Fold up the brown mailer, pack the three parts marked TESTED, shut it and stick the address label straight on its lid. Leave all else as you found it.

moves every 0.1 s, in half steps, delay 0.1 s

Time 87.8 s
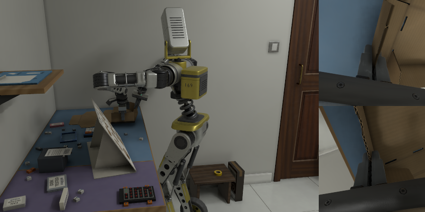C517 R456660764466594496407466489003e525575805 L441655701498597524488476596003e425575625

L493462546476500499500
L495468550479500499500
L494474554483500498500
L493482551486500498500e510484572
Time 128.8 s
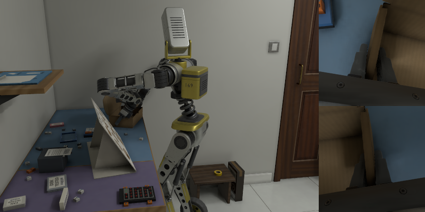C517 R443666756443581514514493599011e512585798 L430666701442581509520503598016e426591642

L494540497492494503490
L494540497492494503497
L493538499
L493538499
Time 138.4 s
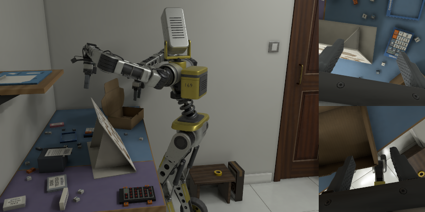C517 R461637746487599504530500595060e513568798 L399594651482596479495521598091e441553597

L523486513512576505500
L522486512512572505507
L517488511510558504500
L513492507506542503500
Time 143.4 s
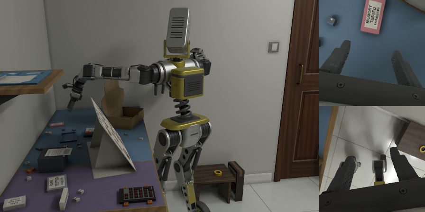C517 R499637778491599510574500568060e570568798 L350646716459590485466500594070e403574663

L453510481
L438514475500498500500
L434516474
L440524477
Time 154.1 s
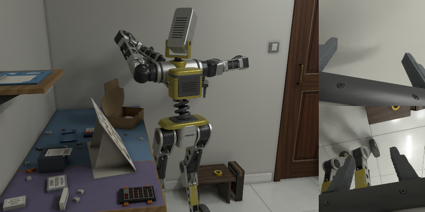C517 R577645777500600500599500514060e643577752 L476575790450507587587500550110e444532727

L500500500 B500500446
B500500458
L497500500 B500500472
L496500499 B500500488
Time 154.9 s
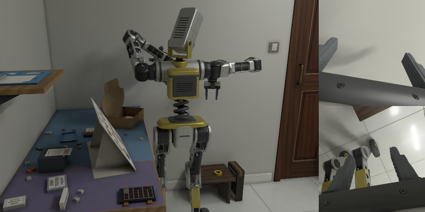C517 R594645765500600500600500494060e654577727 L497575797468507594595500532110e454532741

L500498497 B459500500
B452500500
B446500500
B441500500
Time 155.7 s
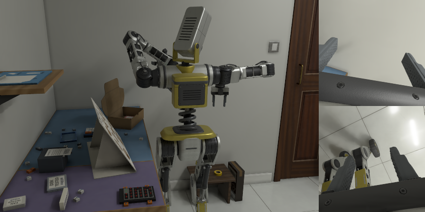C517 R600645716500600500600500494060e661577675 L503575748468507594595500532110e460532689

B436500500
B439500500
B444500500
B451500500
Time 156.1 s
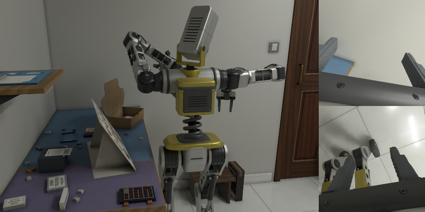C517 R603645688500600500600500494060e664577648 L507575720468507594595500532110e464532662

B458500500
B466500499
B475500499
B484500500
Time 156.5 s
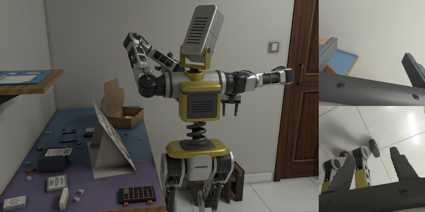C517 R605645672500600500600500494060e666577634 L509574704468507595595500532110e465532649

hold
B500500504
B501500512
B500500520
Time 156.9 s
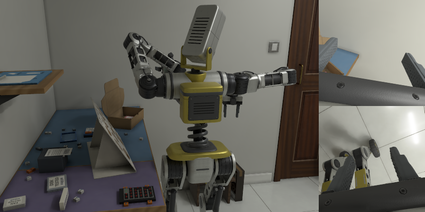C517 R605645669500600500600500495060e666577632 L508575700467507594594500533110e465532644

B499500528
L499500499 B499500536
R499500501 B500500543
R499500501500498500500 B500500550
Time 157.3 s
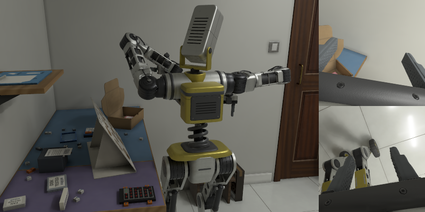C517 R599645673500600500600500503060e662577641 L499575697460507591592500540110e461532638

B500500556
L499500499 B500500561
B500500566
L500500500500498500500 B500500571
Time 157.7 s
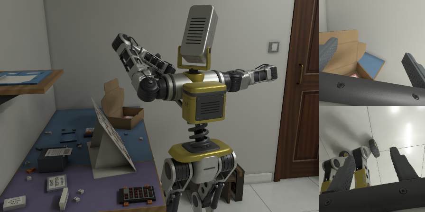C517 R580645682500600500597500523060e646577666 L478575686443507582582500557110e451532618

L500500500 B500500575
R499500499 B500500578
B500500579
L499500499 B500500580
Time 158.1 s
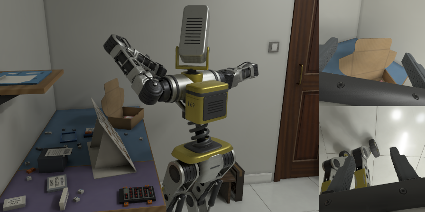C517 R559645688500600500591500542060e630577683 L459575671427507568568500573110e447532602

B500500581
B500500580
B500500579
B500500577
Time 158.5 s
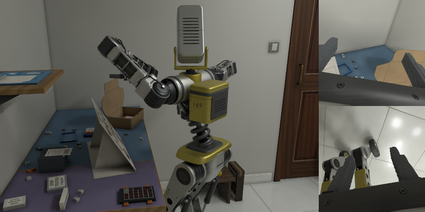C517 R530645688500600500575500566060e596577705 L438575644411507545545500589110e446532571

B500500573
B500500569
B500500565
B500500560
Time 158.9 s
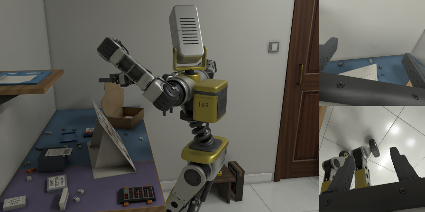C517 R507645683500600500559500581060e568577714 L428575619403507524524500597110e451532550

L501500501 B500500554
B500500547
B500500540
R501500501 L499500501 B500500533
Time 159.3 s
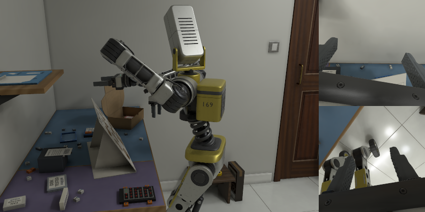C517 R492645676500600500545500589060e549577716 L424575600401507508508500600110e458532537

B500500525
B500500517
R501500501 L501500501500502500500 B500500509
hold
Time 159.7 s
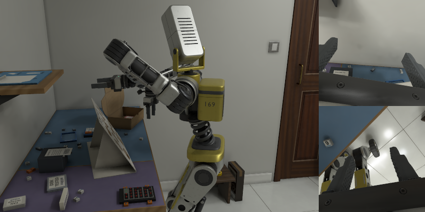C517 R486645672500600500539500592060e542577716 L423575592400507501502500600110e460532532

hold
hold
hold
L505510472505494483500
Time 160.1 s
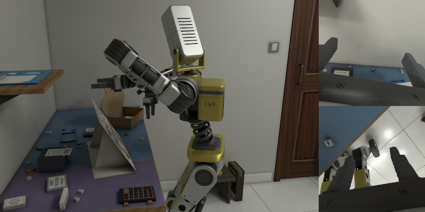C517 R486645672500600500539500592060e542577716 L423575592400507502502500600110e460532532

L512520440510488466500
L517528414514484450500e508512398
L520534402518480440500e520520379
L525536397519478436500e528532373
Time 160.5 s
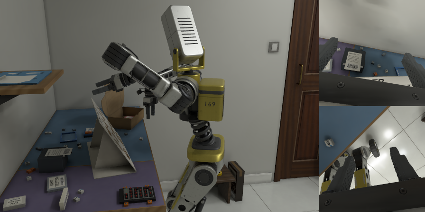C517 R486645672500600500539500592060e542577716 L426579577407536494491493599110e461534518

L526534396517478434500e535544377
L527534397517478434500e541552385
L530534400519478436500
L532530401517478437500
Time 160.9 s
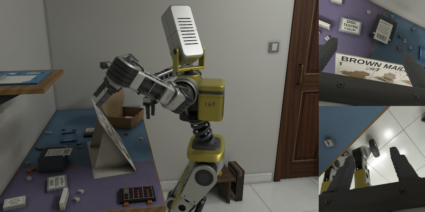C517 R486645672500600500539500592060e542577716 L433588552442581490467488594110e471547486

L533526405516480439500
L528522423514484447500
L521516443510488463500
L510508468505492480500
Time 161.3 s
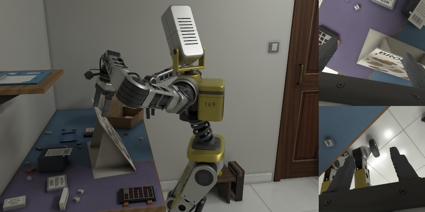C517 R486645672500600500539500592060e542577716 L439593535478597495453493588110e479558474

hold
hold
hold
hold
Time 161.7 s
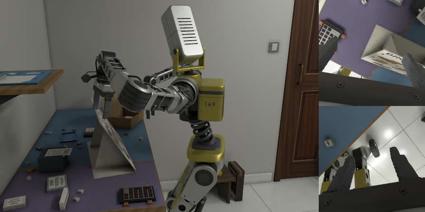C517 R486645672500600500539500592060e542577716 L439593533481598496451494587110e480559473

hold
L486508476496520502500
L471520452494544503496
L459536435493564505500
L449550431493576505496
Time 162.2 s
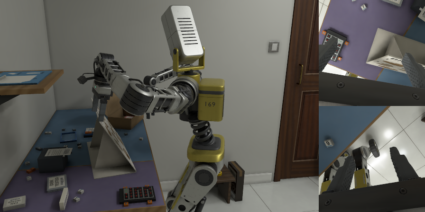C517 R486645672500600500539500592060e542577716 L436595528479598497466496594109e482563470

L446574447494582503500
L446594467494584500500
L448606479496584499500
L446610488499582499500e485504508
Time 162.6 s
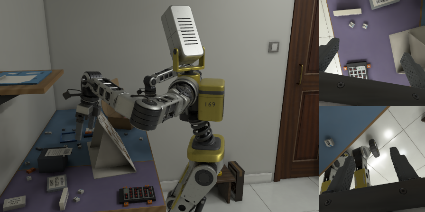C517 R486645672500600500539500592060e542577716 L425611516478597506526500597105e488572465

L435606497501578499500
L424596506500574500497
L413584515500568500500
L407568520500560500500
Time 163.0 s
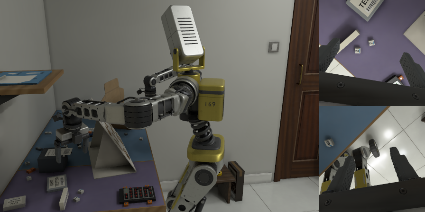C517 R486645672500600500539500592060e542577716 L411634515487598516575500566102e480573470

L419552523500546503500
L438538519500534503500
L466518513501518501500
hold
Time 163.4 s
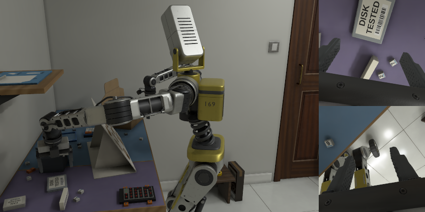C517 R486645672500600500539500592060e542577716 L394646518493598519594500534102e463575483

hold
L500498503499500501500
L499500501
hold
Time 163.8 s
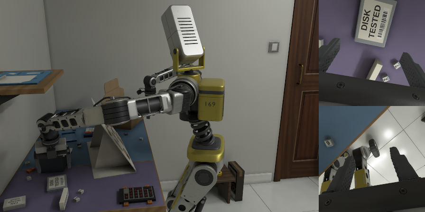C517 R486645672500600500539500592060e542577716 L392647519493598520595500532102e462576485

L499504504
L494518524e486498517
L487536543
L485552549
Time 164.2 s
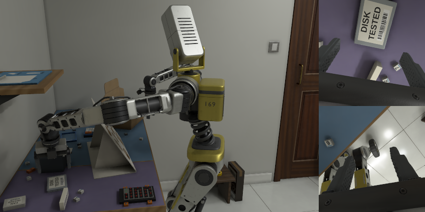C517 R486645672500600500539500592060e542577716 L391650522493598520595500532102e459576488

L489564541
L494566524
L496562507
L500550500
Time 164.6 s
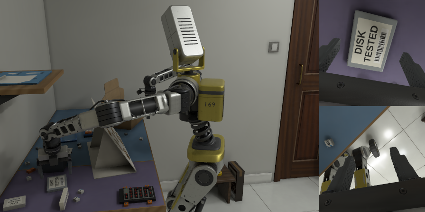C517 R486645672500600500539500592060e542577716 L389662530493598520595500532102e455582494

L501536499500500500474
L500518500
hold
hold
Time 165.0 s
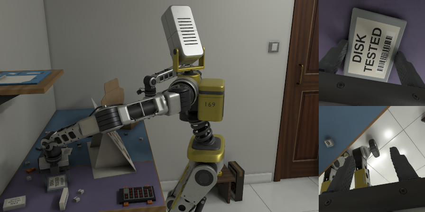C517 R486645672500600500539500592060e542577716 L389670530493598520595500532080e454586496

hold
L500502500500500500495
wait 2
L500496500
L500472500e504478493
L500440500e504464487
L500414500e511456480
L508404497500498500500e516454474
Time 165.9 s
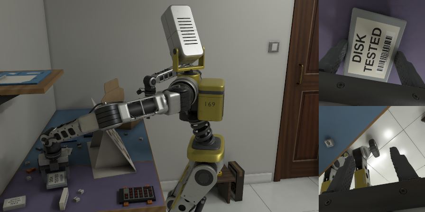C517 R486645672500600500539500592060e542577716 L389663530493598520595500532080e455582494

L529404489501494501500e535450453
L556414478503488500500
L581428469503482500500
L595438465503476500500
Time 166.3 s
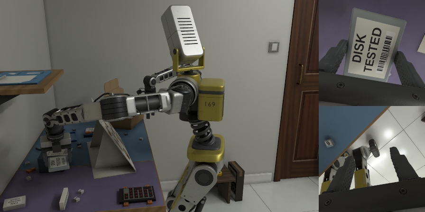C517 R486645672500600500539500592060e542577716 L398641526491598520592501538080e467571479

L594430470504474501500
L583416479506474503500
L565402489506472503500
L548390498506472503500
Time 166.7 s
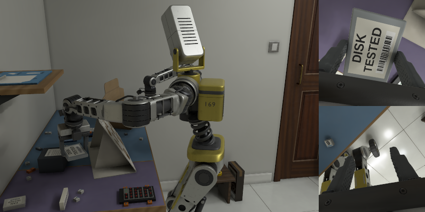C517 R486645672500600500539500592060e542577716 L417624520484597521583501556080e486573467

L538384506506472503500
L533386517506472503500
L522404547506474503500e482464513
L507428580503480503500e460444528
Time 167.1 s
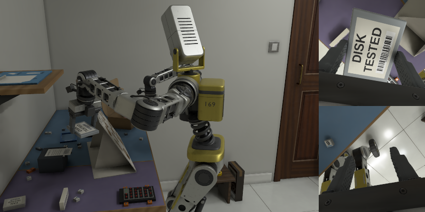C517 R486645672500600500539500592060e542577716 L425599523477595521569501573080e487569466

L493458605501486501500e442438545
L486484612503490500500e437442556
L485496593503494500500
L488496568501496501500
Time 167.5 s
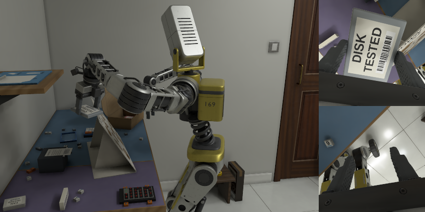C517 R486645672500600500539500592060e542577716 L424592545474595519561500579080e475557477

L493498537
hold
hold
hold
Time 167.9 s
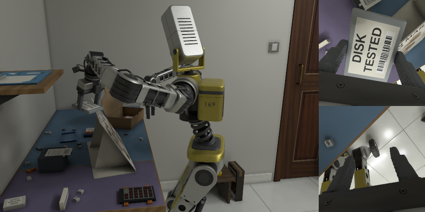C517 R486645672500600500539500592060e542577716 L423592552474595519560500580080e472555480

hold
B500500495
B500500487
B499500477
